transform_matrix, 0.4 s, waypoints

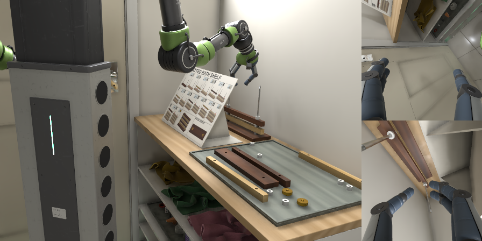R 550 -417 228, 32 20 -93, -35 93 8, 31, tips 0 -24 145, 12 23 147, -12 24 147. L 237 193 66, 76 -13 -64, -63 11 -77, 126, tips 0 75 145, 12 -74 147, -12 -74 147. Base. Camera -929 -583 475, 92 27 -28, 29 -96 2
right matrix: -0.882 -0.348 0.317 0.550 -0.297 0.934 0.199 -0.417 -0.365 0.081 -0.927 0.228; gripper: 0.031; thumb: 0.000 -0.024 0.145; index: 0.012 0.023 0.147; middle: -0.012 0.024 0.147
left matrix: -0.172 -0.633 0.755 0.237 -0.985 0.108 -0.133 0.193 0.002 -0.767 -0.642 0.066; gripper: 0.126; thumb: 0.000 0.075 0.145; index: 0.012 -0.074 0.147; middle: -0.012 -0.074 0.147
base: 0.000 0.000 0.000

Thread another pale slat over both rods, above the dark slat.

right matrix: -0.909 0.232 0.346 0.442 0.254 0.967 0.019 -0.460 -0.330 0.105 -0.938 0.300; middle: -0.012 0.024 0.146
left matrix: -0.172 -0.633 0.755 0.237 -0.985 0.109 -0.133 0.193 0.002 -0.767 -0.642 0.066
